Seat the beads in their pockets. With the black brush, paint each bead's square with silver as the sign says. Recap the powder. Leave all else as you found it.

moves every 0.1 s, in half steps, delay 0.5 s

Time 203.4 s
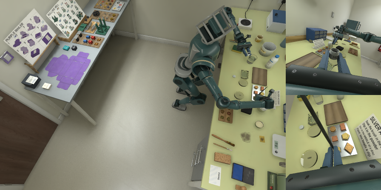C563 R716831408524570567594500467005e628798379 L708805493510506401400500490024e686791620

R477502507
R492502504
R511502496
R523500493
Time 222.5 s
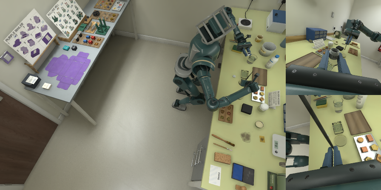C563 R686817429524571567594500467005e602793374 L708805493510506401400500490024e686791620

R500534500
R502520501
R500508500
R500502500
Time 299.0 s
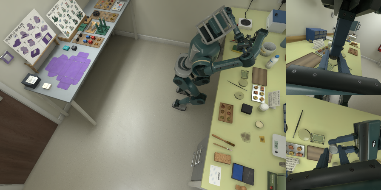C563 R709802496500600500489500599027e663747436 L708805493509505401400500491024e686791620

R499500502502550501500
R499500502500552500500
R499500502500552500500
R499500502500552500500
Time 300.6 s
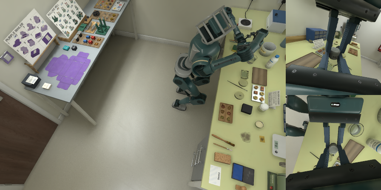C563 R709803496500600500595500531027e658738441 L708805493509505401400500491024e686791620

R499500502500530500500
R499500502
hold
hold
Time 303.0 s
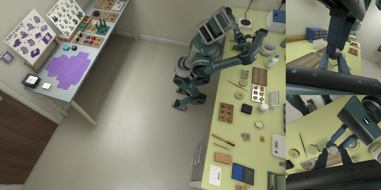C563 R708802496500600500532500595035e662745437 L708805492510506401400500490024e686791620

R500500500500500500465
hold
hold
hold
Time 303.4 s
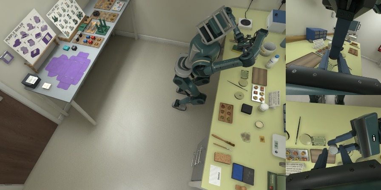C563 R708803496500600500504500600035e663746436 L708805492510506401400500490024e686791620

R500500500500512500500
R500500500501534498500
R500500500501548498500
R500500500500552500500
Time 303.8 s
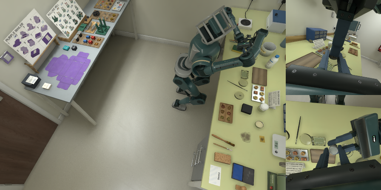C563 R708803496500600500504500600028e663746436 L708805493510506401400500490024e686791620

R500500500500552500500e490482510
R500500500500552500500
R500500500500552500500
R500500500500554500500
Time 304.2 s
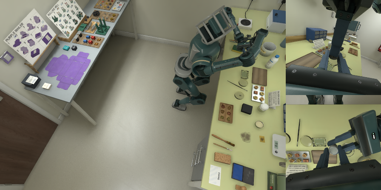C563 R708803496500600500521500598027e662745436 L708805493510506401400500490024e686791620

R500498500501554498500
R500498500501554498500
R500500500500546500500
R500500500500488500500 L500500500500500500500
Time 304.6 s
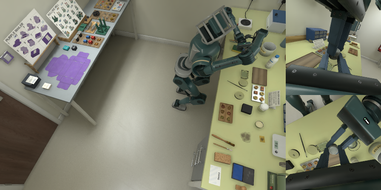C563 R708803496500600500557500582027e660742438 L708806492509506401400500491024e686791620

hold
hold
hold
hold
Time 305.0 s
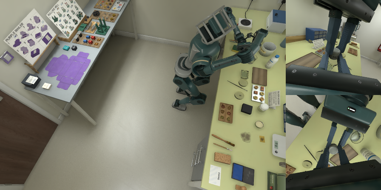C563 R708803496500600500584500555027e659739440 L708806492509505401400500491025e687791620

hold
B499499498
B497497496
B495494493
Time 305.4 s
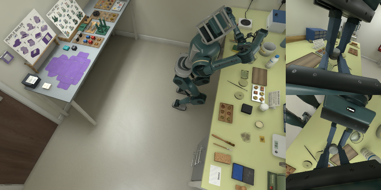C563 R708803496500600500579500562027e659740439 L708805492509506401400500491024e686791620

B493491490
B491489487
B489488485
B487486482
B485483479
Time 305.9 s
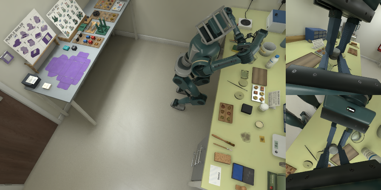C563 R707803495500600500579500561027e657740438 L707805490508506400400500492024e686791618

B484482477
B482480475
B481478473
B479476470
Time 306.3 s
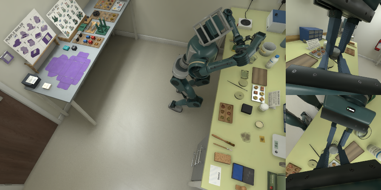C563 R700803487500600500582500557027e647740432 L699805482504506400400500496024e685791611

B477474468
B475473466
B474471464
B472470461
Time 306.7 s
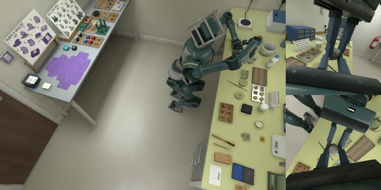C563 R687803474500600500586500551027e631740424 L687805470496506400400500504024e682791599

B472469460
B471468459
B469466458
B467465456
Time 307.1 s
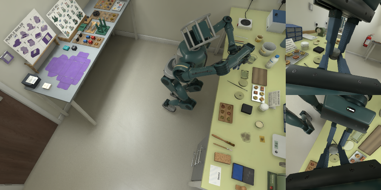C563 R669803458500600500591500541027e608740414 L668805454486506401401500514024e677791583

B467464454
B467464454
B466463453
B466463453
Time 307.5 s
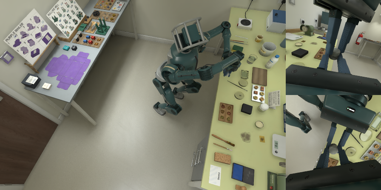C563 R645803442500600500595500530027e579740406 L644806438473506404404500527024e668791565

B465462451
B465462452
B464461451
B465462452
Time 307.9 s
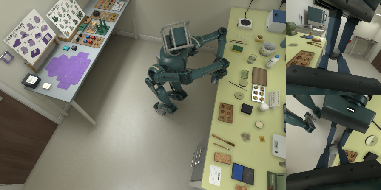C563 R615803428500600500599500516027e545740402 L613805424460506409408500540024e656791547

B465462451
B465462451
B465462452
B465463453
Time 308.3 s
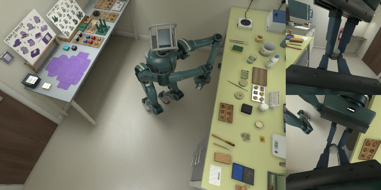C563 R582803417500600500600500501027e509740402 L580805414447506416415500553024e640791529

B466463453
B466463454
B467464455
B469466457
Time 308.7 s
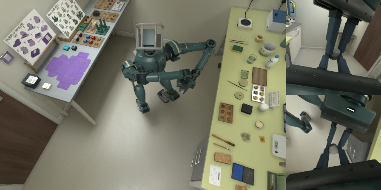C563 R548803412500600500599500486027e473740408 L545805409435506424424500565024e622791513

B470467457
B471468459
B472469461
B473470463
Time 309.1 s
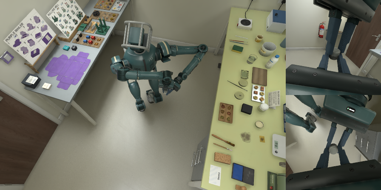C563 R515803412501600500596500472027e440740418 L512805409425506434434500575024e603791502

B474472465
B476473466
B478475468
B479477471
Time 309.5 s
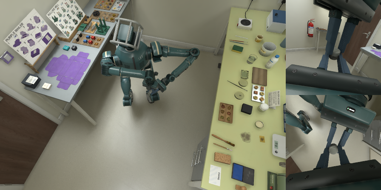C563 R487803415500600500592500460027e413740431 L483805413417506445444500583024e585791493

B480478473
B482480475
B485483478
B486485480
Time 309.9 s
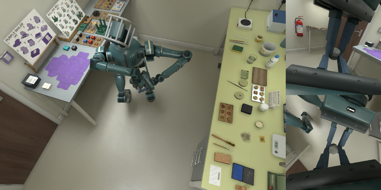C563 R463803421500600500587500451027e392740444 L460805419412506453453500588024e569791488

B488486483
B490488486
B492490488
B494493491
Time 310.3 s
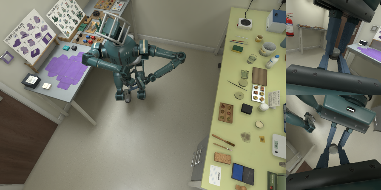C563 R447803427500600500583500444027e377740456 L443805426408506460460500592024e557791486

B496495494
hold
B499499499
hold
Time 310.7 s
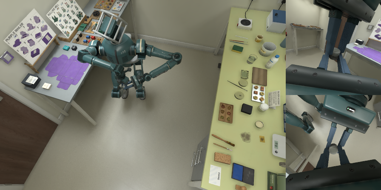C563 R438803431500600500581500441027e370740461 L434805429407506464464500593024e551791485

hold
hold
hold
R500500500500500500500 L500500500500500500522
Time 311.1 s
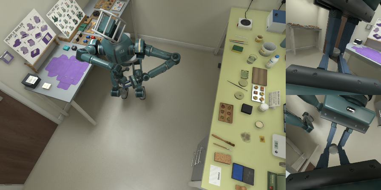C563 R434803432500600500580500440027e367740465 L430805431406506466466500594024e548791484

hold
hold
hold
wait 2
R493500498 L504500502
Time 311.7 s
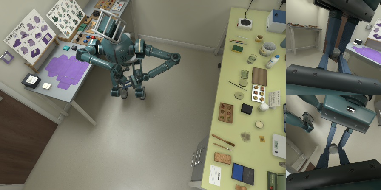C563 R434803432500600500580500440027e367740465 L431805431406506465465500594035e548791485

R482500493 L512500506
R460500487 L519500508
R432502483 L520500507
R408504487500502500500 L515500506
R394508499500504500500 L508500504
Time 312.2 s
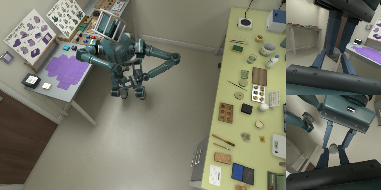C563 R434803432500600500580500440027e366740465 L431805431406506466466500594046e548791485

R392510509500506500500
R390510513501506502500
R387510512501506502500
R387510512501506502500e411508544
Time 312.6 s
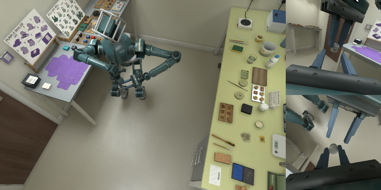C563 R423803429500600500580499439027e354740466 L435805432406506466466500594046e550789489

R387510512500506500500e416512548
R391510512500506500500
R388512511501506502500
R388514511501506502500
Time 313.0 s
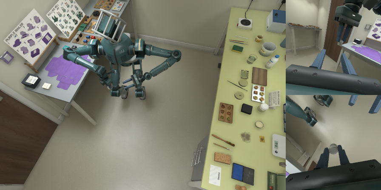C563 R399805431501600500577499436027e333741472 L435805433406506466466500594046e550788490

R390514513501506502500
R388514511500506503500e440536560
R390516510498506501500e445546556
R388518511500506500500e444562552
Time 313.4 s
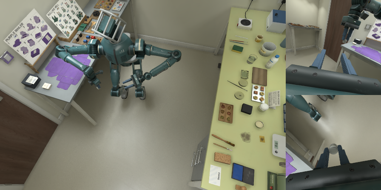C563 R374808434501600500574499433027e314746483 L435806433406506466466500594046e550788490

R390518513501506502500
R390518513501506502500
R388520511501506502500 L500500500
R390522510501506502500
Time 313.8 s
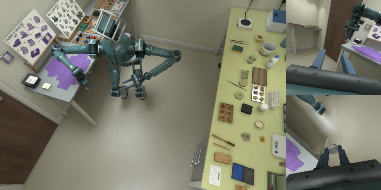C563 R350811436501600500571499429027e300755496 L435806433406506466466500594046e550789490

R391522512498506501500
R391522512498506501500
R391522512501506502500
R390524510501506502500
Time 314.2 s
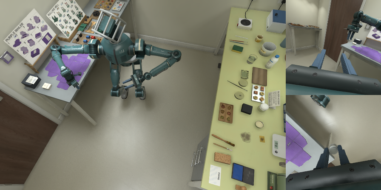C563 R325815439501600500568499426027e291768507 L435805433406506466466500594046e550788490

R390524510
R391524512500506503500
R396526511
R399528508500506500500
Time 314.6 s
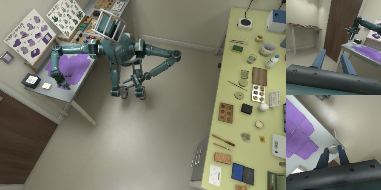C563 R301820441501600500564499423027e287776515 L435805433406506466466500594046e550788490

R418536507
R447550502500502503500
R474552499500502503500
R492544499
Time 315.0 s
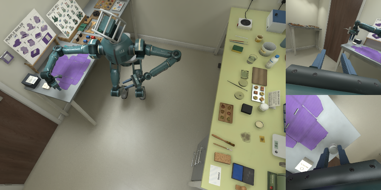C563 R277825444500600500561500421027e286781518 L435805433406506466466500594046e550788490

R499528498
R502512499
hold
hold
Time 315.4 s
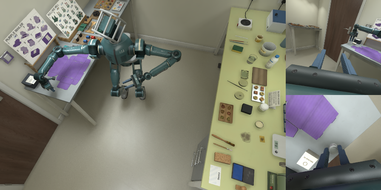C563 R262835446500600501559501419027e286782516 L435805433406506466466500594046e550788490

hold
R500500500
R500504500
R500508500
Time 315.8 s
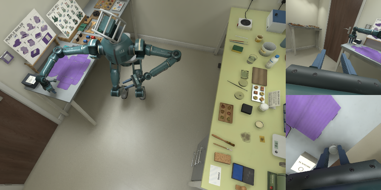C563 R261840446500600500559500419027e286782516 L435805433406506466466500594046e550788490

R500512500
R500500500
hold
hold
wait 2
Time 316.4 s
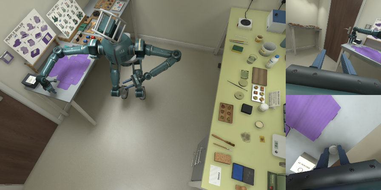C563 R261841446500600500558500419027e286783516 L435805433406506466466500594046e550788490

hold
R500500500500500500510
hold
hold
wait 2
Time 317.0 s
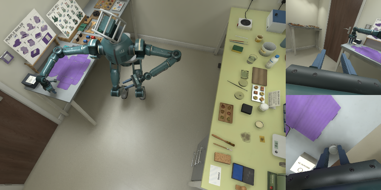C563 R261841446500600500558500419027e286783516 L435805433406506466466500594046e550788490

R500492500
R500482500500500500513
R504464499
R511448502
R529436506
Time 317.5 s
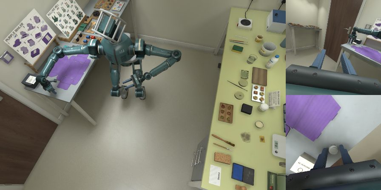C563 R261841446500600500558500419037e286783516 L435805433406506466466500594046e550788490

R549434508
R554438509
R549448508500500500500
R536464505
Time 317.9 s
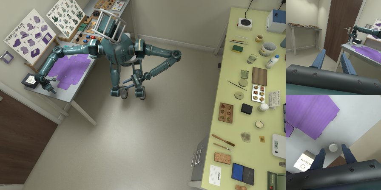C563 R262833446500600500559500419050e286782517 L435805433406506466466500594046e550788490

R522478503
R511490502
hold
hold
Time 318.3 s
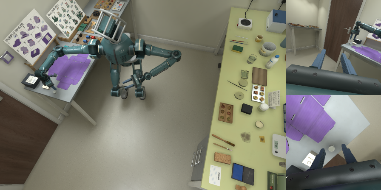C563 R273820447499600500559500419050e286782520 L435805433406506466466500594046e550788490

hold
hold
hold
hold
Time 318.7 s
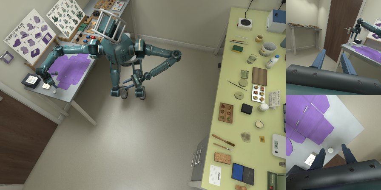C563 R276817448500600500559500419050e286781520 L435805433406506466466500594046e550788490

hold
hold
hold
hold
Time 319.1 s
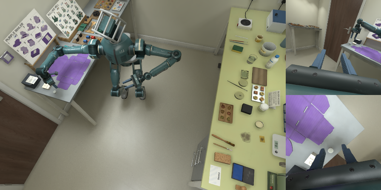C563 R276817448500600500559500419050e286781520 L435805433406506466466500594046e550788490

hold
hold
hold
hold
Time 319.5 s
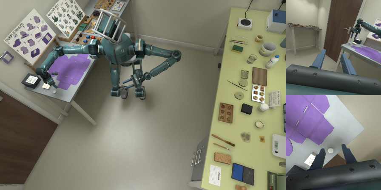C563 R276817448500600500559500419050e286781520 L435805433406506466466500594046e550788490

done
